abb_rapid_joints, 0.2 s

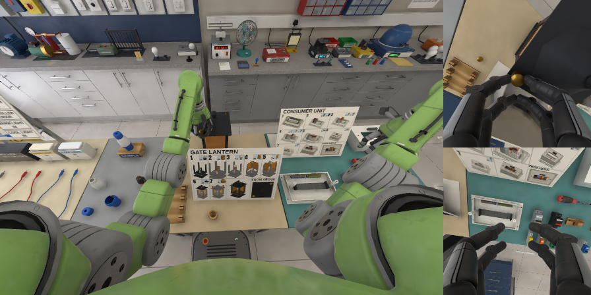R joints 52 25 76 16 69 -158 96, 402 -607 313, 0 1 -100, 19 -98 0, 39, tips 18 -27 147, 18 28 146, -18 28 146, -18 -28 146. L joints -13 18 63 33 81 -165 -145, 563 66 241, -9 -6 -99, 57 -82 0, 17, tips 19 17 146, 18 -16 146, -18 -6 143, -18 6 143. Torso joints 844. Base. Head -2 56. Camera 105 -5 798, 55 -2 -83, -4 -100 0
T_ROB_R: MoveAbsJ [52.2,24.5,75.9,16.0,68.9,-157.6,95.7], vmax, fine, tool0;
T_ROB_R: g_MoveTo 39.0;
T_ROB_R: Set_thumb [18.4,-27.5,146.8];
T_ROB_R: Set_index [18.4,27.5,146.1];
T_ROB_R: Set_middle [-18.4,27.5,146.3];
T_ROB_R: Set_ring [-18.4,-27.9,146.2];
T_ROB_L: MoveAbsJ [-12.8,17.6,63.5,33.3,80.8,-165.2,-144.6], vmax, fine, tool0;
T_ROB_L: g_MoveTo 17.1;
T_ROB_L: Set_thumb [18.6,16.8,146.3];
T_ROB_L: Set_index [18.4,-16.3,146.4];
T_ROB_L: Set_middle [-18.4,-5.5,142.9];
T_ROB_L: Set_ring [-18.4,5.6,143.3];
Set_torso [843.7];
Set_base [0.0,0.0,0.0];
Set_head [-2.4,56.1];

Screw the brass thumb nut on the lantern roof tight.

T_ROB_R: MoveAbsJ [52.2,24.6,75.8,16.0,68.9,-157.6,95.7], vmax, fine, tool0;
T_ROB_R: g_MoveTo 39.4;
T_ROB_R: Set_middle [-18.4,27.2,146.4];
T_ROB_R: Set_ring [-18.4,-27.2,146.4];
T_ROB_L: MoveAbsJ [-12.8,17.5,63.8,33.2,80.7,-165.1,-144.2], vmax, fine, tool0;
T_ROB_L: g_MoveTo 4.3;
T_ROB_L: Set_thumb [18.8,16.0,145.9];
T_ROB_L: Set_index [18.4,-14.7,146.0];
T_ROB_L: Set_middle [-18.4,-4.6,142.9];
T_ROB_L: Set_ring [-18.4,4.5,143.2];
